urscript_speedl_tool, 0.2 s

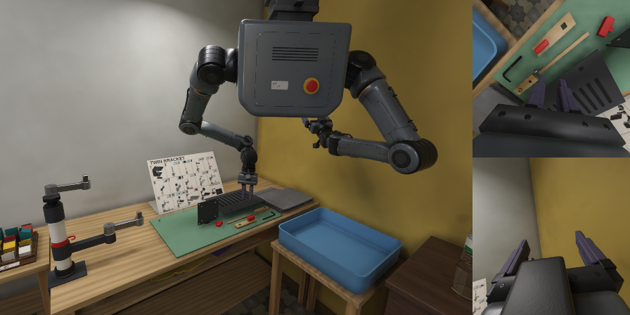R 392 107 1221, -10 -39 92, 99 -6 9, 94. L 69 513 1139, 0 100 -1, -97 0 24, 26. Base. Camera 1394, 1 26 97, 100 -2 0

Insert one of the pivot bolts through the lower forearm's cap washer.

speedl(in_tool([0.000, 0.000, 0.000, 0.00, 0.00, 0.00]), a=5) # right
rq_move(0) # right
speedl(in_tool([-0.158, -0.166, 0.076, 0.00, 0.00, 0.00]), a=5) # left
rq_move(184) # left
set_base([0.000, 0.000, 0.00])
